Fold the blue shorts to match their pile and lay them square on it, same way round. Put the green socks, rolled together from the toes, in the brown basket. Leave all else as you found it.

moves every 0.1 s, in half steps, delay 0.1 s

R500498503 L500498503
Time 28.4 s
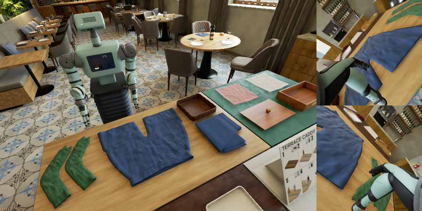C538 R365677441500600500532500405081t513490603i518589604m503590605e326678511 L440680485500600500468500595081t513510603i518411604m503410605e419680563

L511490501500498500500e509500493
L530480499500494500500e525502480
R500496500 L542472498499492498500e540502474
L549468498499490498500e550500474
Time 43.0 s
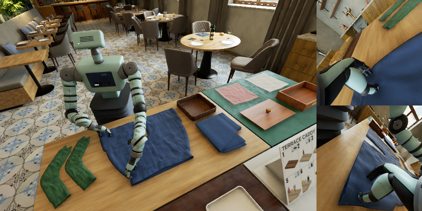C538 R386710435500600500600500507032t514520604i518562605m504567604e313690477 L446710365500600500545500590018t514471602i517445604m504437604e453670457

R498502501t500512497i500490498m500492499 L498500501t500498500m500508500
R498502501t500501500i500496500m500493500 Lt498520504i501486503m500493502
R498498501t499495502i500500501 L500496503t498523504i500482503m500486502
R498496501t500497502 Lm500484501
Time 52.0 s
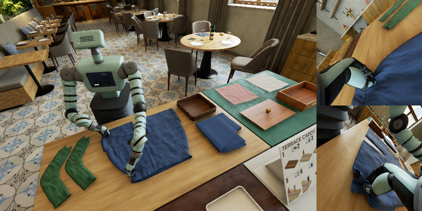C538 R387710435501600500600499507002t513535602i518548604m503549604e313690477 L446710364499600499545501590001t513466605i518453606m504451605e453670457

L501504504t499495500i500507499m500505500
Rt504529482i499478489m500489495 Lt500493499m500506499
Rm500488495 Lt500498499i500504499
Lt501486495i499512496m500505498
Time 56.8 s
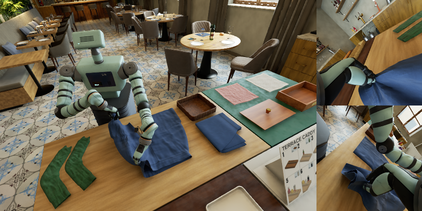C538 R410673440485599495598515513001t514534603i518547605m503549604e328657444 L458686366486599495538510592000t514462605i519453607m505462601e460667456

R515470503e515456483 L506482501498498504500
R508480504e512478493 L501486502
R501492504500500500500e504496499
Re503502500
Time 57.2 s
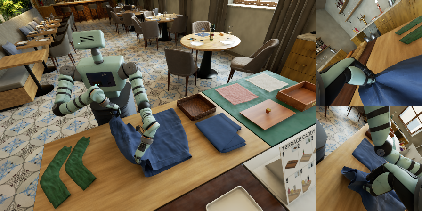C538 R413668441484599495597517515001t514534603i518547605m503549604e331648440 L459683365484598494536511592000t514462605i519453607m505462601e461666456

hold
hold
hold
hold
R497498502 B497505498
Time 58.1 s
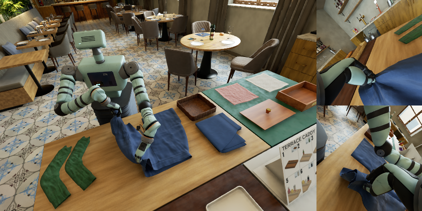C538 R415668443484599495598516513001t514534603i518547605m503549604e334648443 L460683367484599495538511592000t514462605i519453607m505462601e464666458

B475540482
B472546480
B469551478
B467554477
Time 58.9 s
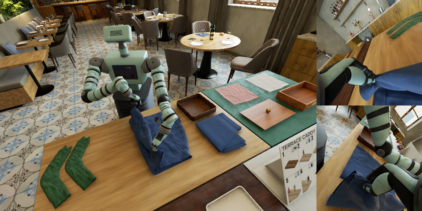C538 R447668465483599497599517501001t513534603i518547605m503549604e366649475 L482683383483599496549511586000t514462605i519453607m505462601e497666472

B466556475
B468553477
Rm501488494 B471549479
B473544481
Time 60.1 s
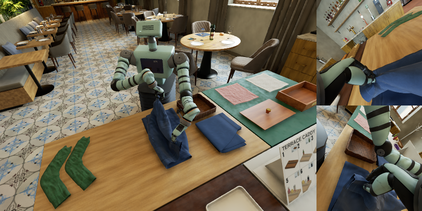C538 R485668483482598499598517487001t513534603i518547605m503549604e406648505 L508683397483598499561512578000t515462605i519453607m505462601e535666484

hold
hold
hold
hold
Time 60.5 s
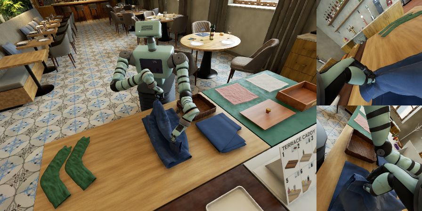C538 R485668483483598499598517487001t513534603i518547605m503549604e406648505 L508683397483599499561511578000t515462605i519453607m505462601e535666484

hold
hold
hold
R500508503498500501500 L506500505498498501500
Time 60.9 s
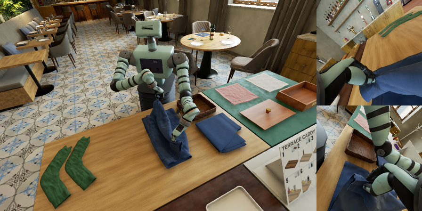C538 R485668483483598499598517487001t513534603i518547605m503549604e406648505 L508683397483599499561511578000t515462605i519453607m505462601e535666484

R501520504496498505500 L514504505496496505500
R501528504496498505500 L518508506496496505500
R501530504495498504500 L519508505496496505500
R501530504494498505500 L519510505495494506500
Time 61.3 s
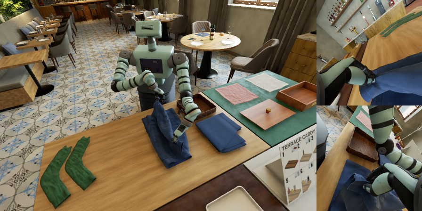C538 R485672483480598498597520487001t513534603i518547604m503549604e407650506 L511685398480598497559514579000t515462605i519453607m505462601e537668485

R502532503495498506500 L522512506495494506500
R504534505495498506500 L522512506496494508500
R505532506493496508500 L521512504496494508500
R506532505495496509500e518518506 L521514504496496508500
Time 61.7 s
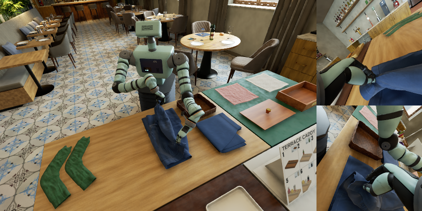C538 R486680483476597494596523488001t513534603i518547604m503549604e408654507 L515688398475597493554520582000t515462605i519453607m505462601e539672488

R509534505497496512500 L522514506496498508500
R513534507497496512500 L522516506496498508500
R516530508497496512500 L521516504497498510500
R519530508497496512500 L519516505499498508500
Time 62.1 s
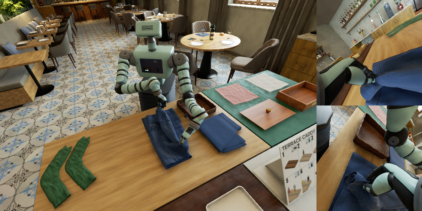C538 R488688484468594490594531490001t513534603i518547604m503549604e412657508 L520692398469595490551526582000t515462605i519452607m505462601e542675491

R520528510497498510500 L519516505499498508500
R520526510497498510500 L518514504498498507500
R520524510497496510500 L515512503498498507500
R520520510497496510500 L514512505498498507500
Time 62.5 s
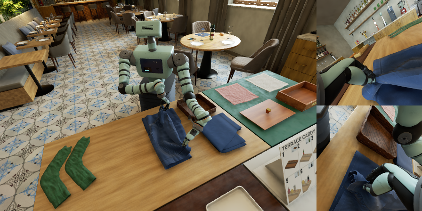C538 R493696485459590487591540492001t513534603i518547604m503548604e421657508 L525697399463592488548530583000t515462605i519452607m505462601e544676493

R517516509498498507500 L511510504498498504500
R509508505498498504500e513494497 L505504504
L500498503498500501500
hold
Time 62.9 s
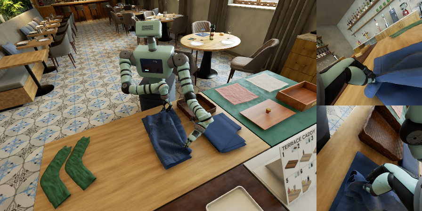C538 R496699486455588485589544493001t513534603i518547604m503548604e424657508 L527699399460591487546532583000t515462605i519452607m505462601e545677494

L498496501500500500500
hold
hold
hold
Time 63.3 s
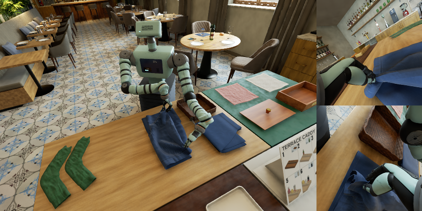C538 R496699486455588485589544493001t513534603i518547604m503548604e424656508 L527699399460591487546533583000t515462605i519452607m505462601e545677494

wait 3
R502498506e503494498 L502496503
R506500508501500502500e506486495 L506496505500500503500
R509502508501498502500e511484494 L509498505
R512502509e511486494 L511498504500500503500
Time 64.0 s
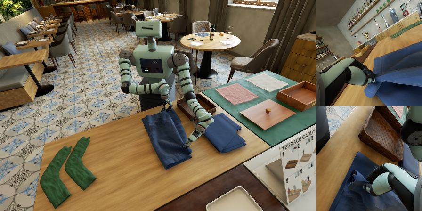C538 R497700487455588485589545494001t513534603i518547604m503548604e425654507 L528699399459590487545533583000t515462605i519452607m505462601e545677494

R511502511501498502500e514486495 L511498504
R510500510e514486495 L510498503498500501500
R510500510500498503500e515486496 L510498503498500504500
R510502510e515486496 L509498505
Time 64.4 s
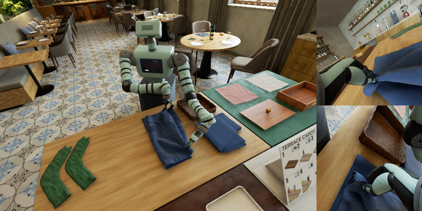C538 R500701488454587485589546495001t513534603i518547604m503548604e428651506 L530700399457589486545534582000t515462605i519452607m505462601e546676494

R509502511e512486496 L509498505498500501500
R507500509501500502500e510486497 L508498504498500501500
Re509492498
hold
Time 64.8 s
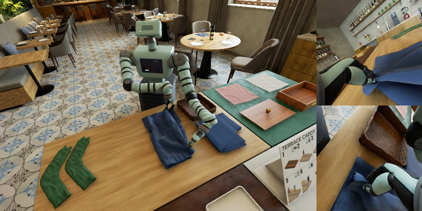C538 R502702490452587485588547496001t513534603i518547604m503548604e430648505 L532701400456588486544536582000t515462605i519452607m505462601e547676494

hold
hold
R498496504499498498500 L492498499
Re499488496 L485500494
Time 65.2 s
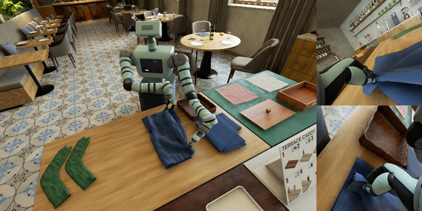C538 R502702490452587485588547496001t513534603i518547604m503548604e430648505 L532701400455588486544536582000t515462605i519452607m505462601e547677494

L483502491
L483502491
L486500495
Rt504532481 L493498501t504464477i495531483m499504498
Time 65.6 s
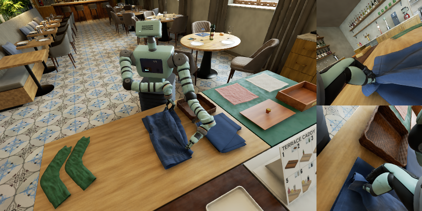C538 R502702490453587484588547496001t513534603i518547604m503548604e430646504 L529702397455588486545536582000t515462605i519452607m505462601e545675493

Rt503524488i498485493m501493497 Lt502474486i496523489m499500500
Rt501506497i499497498m501500499 Lt500496496i498505497m500490503
Rt500492501i501506501m500506501 Lt499513500i498493499m500484504
Rt500490501i503507501m500507501 Lt499516500i498491499m500485503
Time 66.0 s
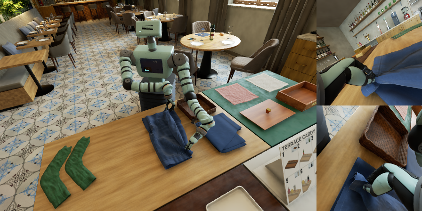C538 R502702490453587484588547496004t513533603i516549604m504550604e430646504 L528702397456588486544536582000t514462603i519450606m504457602e545675493

Rt500489502i502507501m500506502 Lt499518501i499494498m500485503
R498496501t500495501i501503500m500502501 Lt499508500i500498499m500495501
Ri500501500 Lt500502501m500499501
Rt500498500i500502500m500502500 Lt500503500i500497500m500498500
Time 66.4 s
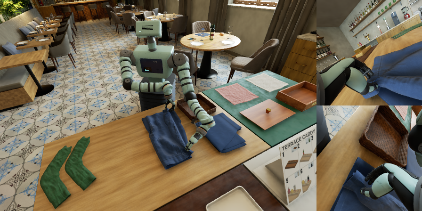C538 R502701490453587484588547496019t513523605i518555605m503555606e430646504 L528702397456588486544536582020t512477604i518445605m504444605e545675493

R502496503t500494500i500506500m500506500 L500494503t500505500i500494500m500495500
R506494505t500498500i500502500m500502500e509486495 L502492503t500502500i500497500m500498500
R506494505t500494500i500506500m500506500e511478494 L504492505t500506500i500494500m500494500
R506494505t500498500i500502500m500502500e509480495 L504494505t500503500i500497500m500497500
R506492505t500493500i500507500m500507500e510482497 L502492503t500508500i500492500m500492500
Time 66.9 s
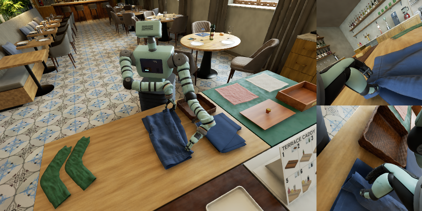C538 R503701490453587484588547496029t513519605i518560605m503560606e432643503 L529702397456588486544536582031t512482604i518439605m504439605e546675493

R508492507t500498500i500501500m500501500e510484497 L502492506t500502500i500498500m500498500
R511486507501500494500t500494500i500506500m500506500e508478494 L505484506502500499500t500505500i500495500m500495500
R515480506503502490500t500498500i500501500m500501500e504470492 L506480508504498495500t500502500i500498500m500498500
R516474508503504488500t500495500i500505500m500505500e499466493 L507474509502498493500t501504500i500497500m500497500
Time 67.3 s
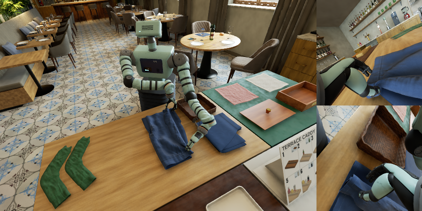C538 R505700491454588485589546496037t512515605i518564605m503564606e433639503 L530700398456589486545535582039t512486604i518435605m504434605e546675493

R513470507502504486500t500498500i500501500m500501500e494466492 L507472509504498492500
R509468505503504485500t500496500i500504500m500504500e488466491 L506470511504496492500t500503500i500498500m500498500
R504466505503504485500t500498500i500502500m500502500e483468491 L505468509504496492500t500502500i500498500m500498500
R500462503503506485500t500497500i500503500m500503500e474476492 L501466507504498489500
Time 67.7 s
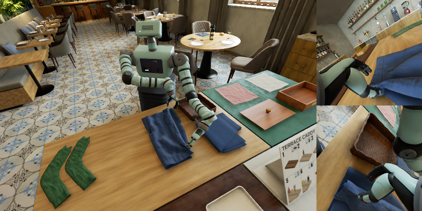C538 R509693492464593488593535494046t512510605i518568605m503568606e431629500 L532695400462592488544529585047t513490604i518431605m504431605e548676494

R496462501503506485500 L496464508504498489500t500501500i500498500m500498500
R493460501502506483500 L495464509503498490500t500501500
R490460500504508482500i500501500m500501500 L495464509504498492500t500501500
R489460499505508484500 L495464509505496491500t500501500
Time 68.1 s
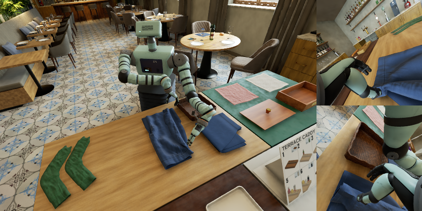C538 R509685492475597492597524490050t512508605i518570605m503570606e423627499 L532688401470595490545523586050t513492604i518429605m504429605e549675493

R486462498503506485500t500499500i500501500m500501500 L495466509505496491500t500501500i500499500m500499500e494490489
R483464498503506488500 L496468508504498492500t500501500
R480464498503508488500i500501500 L496470508501498492500t500501500
R479466496503506488500 L495472509502498493500
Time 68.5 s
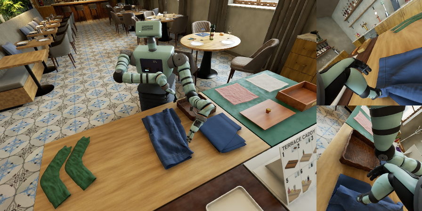C538 R506678491485599495598514486051t512508605i518571605m503571606e417626499 L532682402475597492544518588051t513492604i518429605m503429605e548673491

R480470498503504490500 L496474508502498493500
R487482500501502494500 L498484507
hold
L500496503
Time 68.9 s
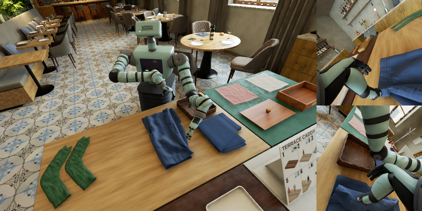C538 R503673490492600497598507483052t512507605i518572605m503571606e411625499 L531678404480598493544515589052t513493604i518428605m503428605e548672491

hold
R498498501
hold
L495496504
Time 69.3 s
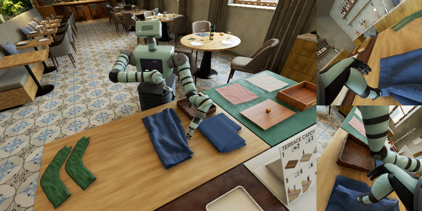C538 R503673490492600497598507483052t512507605i518572605m503571606e411625499 L532678403480598493544515589052t513493604i518428605m503428605e549672491

L495496504
hold
L498496504
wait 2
R492498483499502493500t500498500i500502500m500502500 L503488508502500499500t500501500i500499500m500499500
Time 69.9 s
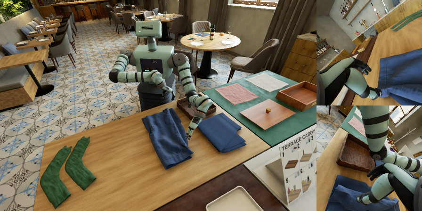C538 R503673490492600497598507483052t512507605i518572605m503571606e411625499 L531678404480598493544515589052t513493604i518428605m503428605e548672491

R485500464499504486500t500497500i500503500m500503500 L508482514502498499500
R482504454498506484500t500497500m500503500 L510480520500496497500
R482506451498506481500t500497500i499502500m500503500 L512478521502496496500t500501500i500499500m500499500
R481510449497506480500t501497500i499503500m500503500 L513476520503496498500
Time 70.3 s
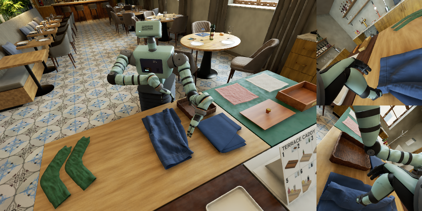C538 R500674480504600496598495480058t512504605i518574605m503575606e404632501 L534674407482598494542513590054t513494604i518428605m503428605e550673492

R482514448497506480500t501497500i500503500m500503500 L514474522502496499500t500501500i500499500m500499500
R485516448496506478500t500496500i500504500m500503500 L516474523500496497500t500501500
R486520450497506477500m500503500 L516474523502494496500t500502500i500499500m500499500
R488524451497508477500t500496500i500503500m500504500 L516474523503494498500m500499500e506496501
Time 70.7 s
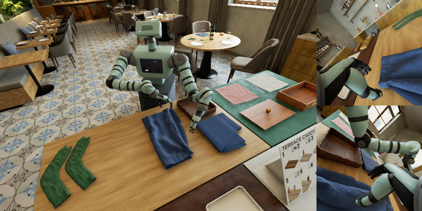C538 R498678469518598494595481476065t513501605i518578605m503578606e400640503 L537670411484599494539512591055t513494604i518427605m503427605e553673492

R490526455496508475500t500497500i500503500 L517472525503496498500i500499500m500499500
R494528459496506475500t500496500i500504500m500504500 L515472526502496496500m500499500
R498528461497506477500t500497500i500503500 L517474525502494496500t500501500i500499500m500499500
R503530465497506480500t500497500i500502500m500503500 L516474523502494496500m500499500
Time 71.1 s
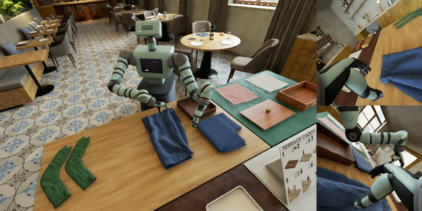C538 R497685458537593491588462471075t512496605i518583605m503583606e400654509 L541665416487599495535509593058t513496604i518426605m503426605e556672493

R505532468496506485500 L516472523502496496500t500501500i500499500m500499500
R508534474 L516474523503496498500i500499500m500499500
R510536477 L514474522503496498500t500501500i500499500m500499500
R510538480 L512476521503496498500t500501500i500499500
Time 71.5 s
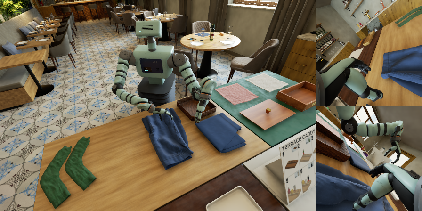C538 R499693451543590489585456470078t512494605i518584605m503584606e407661511 L545660421489599497532507594059t513497604i518425605m503425605e561670494

R509540483 L512478521502496496500t500501500i500499500m500499500e512492499
R507540487 L510480520500496497500t500501500
R508534491 L509482515
R505516496 L506486511502498499500
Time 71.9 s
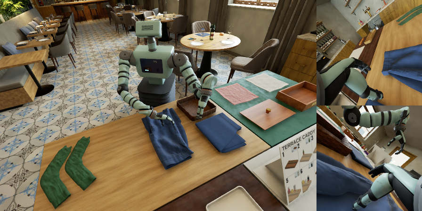C538 R501702447543590489585456470078t512494605i518584605m503584606e414664512 L547656424491600497530505595061t513497605i518424605m503424605e563669494

R501502502
hold
hold
hold
hold
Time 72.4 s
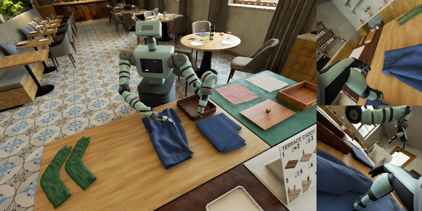C538 R502703447543590489585456470078t512494605i518584605m503584606e416664512 L548655425492600498529504596061t512497605i518424605m503424605e565668494

R498494504 L500496503
hold
L500496503
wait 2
R508502507500500497500
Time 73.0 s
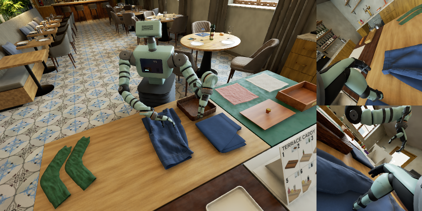C538 R501703447542590489585456470078t512494605i518584605m503584606e416664512 L548655425492600498529504596061t512497605i518424605m503424605e565668494

R517506509
R523502510
R523498510
R521498511
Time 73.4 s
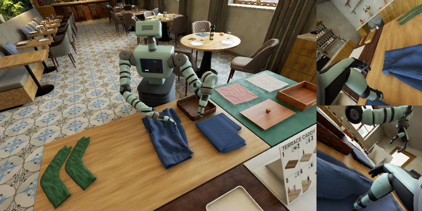C538 R505704448544589489584455470078t512494605i518584605m503584606e419665513 L548655425492600498529504596061t512497605i518424605m503424605e565668494

R521496511
R523494510
R523496510e516488495
R524496512e514486492
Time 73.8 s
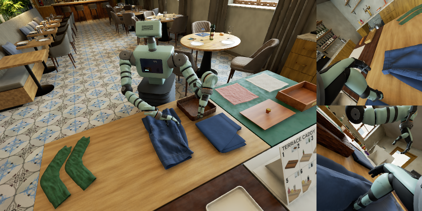C538 R510704450543589489584455470078t512494604i518584605m503584606e422665513 L548655425492600498529504596061t512497605i518424605m503424605e565668494

R521494511e515488493
R521492511e514490495
R521488511e515488493
R521486511e514486495
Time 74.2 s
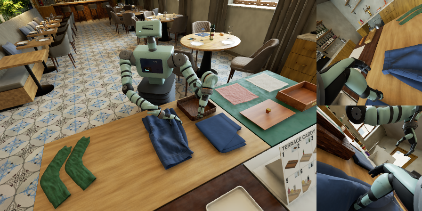C538 R515704451543589489584455470078t512494604i518584605m503584606e425662511 L548655425492600498529504596061t512497605i518424605m503424605e565668494

R521484511e514484492
R521486511e514486492
R520486510e515486493
R519486511e515484493
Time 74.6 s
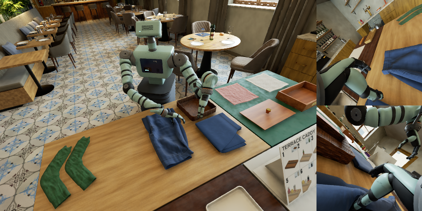C538 R521702453543589489584455470078t512494604i518584605m503584606e427659509 L548656425492600498529504596061t512497605i518424605m503424605e565668494

R520484512e515482493
R520484512e516484495
R520484510e516484495
R520486510e518486496
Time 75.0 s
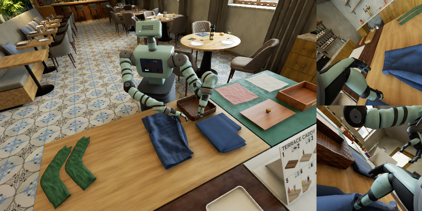C538 R525699455543589489584455470078t512494605i518584605m503584606e429655508 L548655425492600498529504596061t512497605i518424605m503424605e565668494

R521488511e520486497
R521488511e522484498
R523490513e524488502
R525490513e526494505
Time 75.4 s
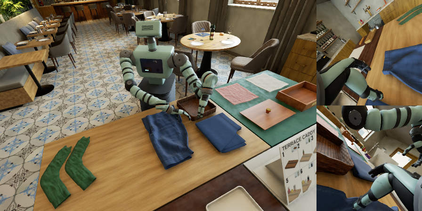C538 R530697456544589489584455470078t512494605i518584605m503584606e433651507 L548655425492600498529504596061t512497605i518424605m503424605e565668494

R524490512e526496505
R520490510
R516488511
R510486510
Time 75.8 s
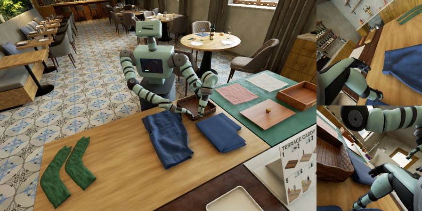C538 R536696458544589489584455470078t512494605i518584605m503584606e438649507 L548656425492600498529504596061t512497605i518424605m503424605e565668494

R507484509
R506478511
R504474512
R501472512
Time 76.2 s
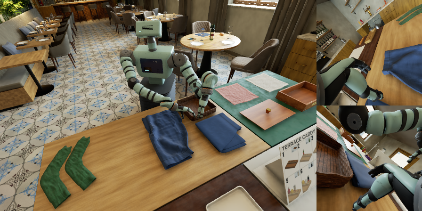C538 R539693459543589489584455470078t512494605i518584605m503584606e439644506 L548655425492600498529504596061t512497605i518424605m503424605e565668494

R500470513
R497466512
R497466512
R497478510
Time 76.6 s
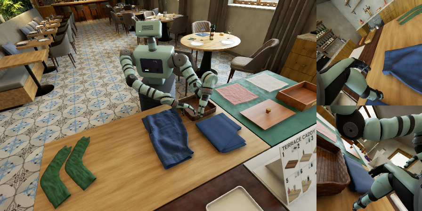C538 R539688461543589489584455470078t512494605i518584605m503584606e437638503 L548656425492600498529504596061t512497605i518424605m503424605e565668494

R498490507
hold
R498496504
R496494505t500501500m500501500 L495496504
